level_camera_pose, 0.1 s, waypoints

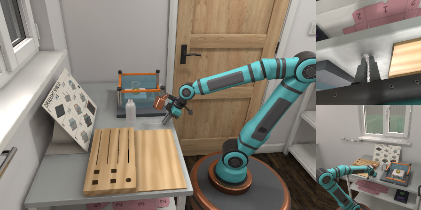R 55 756 1117, -52 85 -5, 11 0 -99, 7. Base. Camera 1572, 1 50 87, 100 -2 0
R514689529448585495511500401007 B500500500

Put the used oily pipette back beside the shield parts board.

R514689529448585494511500401017
